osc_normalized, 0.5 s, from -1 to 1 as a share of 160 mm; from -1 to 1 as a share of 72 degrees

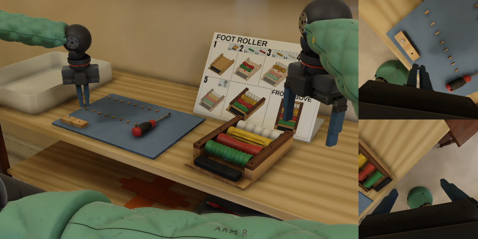R 602 -497 250, 1 0 -100, -48 -88 -1, 110. L 677 236 98, 0 0 -100, 69 -72 0, 8. Base. Camera -125 -674 611, 74 50 -44, 56 -83 0

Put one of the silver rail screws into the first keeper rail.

[0.005, -0.004, -0.005, 0.000, 0.000, 0.000, -1.00, 0.168, -0.722, 0.008, 0.001, -0.001, 0.120, 1.00, 0.000, 0.000, 0.001]
